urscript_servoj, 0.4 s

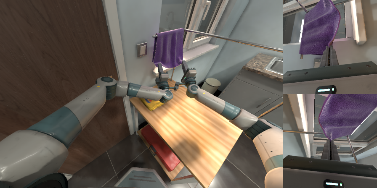R joints 51 44 -62 98 -46 -44 13, 840 -269 1098, 96 8 26, -26 -2 97, 3. L joints 76 1 -103 84 -27 -97 12, 784 -85 1096, 96 11 26, 26 4 -97, 3. Torso joints 716. Base. Head 4 45. Camera 138 3 1443, 70 5 -71, 7 -100 0
servoj([0.8902, 0.7631, -1.0840, 1.7144, -0.8094, -0.7608, 0.2184]) # right
rq_move(250) # right
servoj([1.3277, 0.0089, -1.7962, 1.4740, -0.4725, -1.6951, 0.2151]) # left
rq_move(249) # left
set_torso([0.716])
set_base([0.000, 0.000, 0.0000])
set_head([0.0710, 0.7854])

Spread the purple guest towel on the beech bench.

servoj([0.8933, 0.8698, -1.1061, 1.9423, -0.6030, -0.9413, 0.0496]) # right
rq_move(255) # right
servoj([1.3527, 0.0226, -1.7564, 1.5692, -0.3963, -1.6998, 0.1561]) # left
rq_move(254) # left
set_base([0.000, 0.000, 0.0002])
set_head([0.0710, 0.7866])
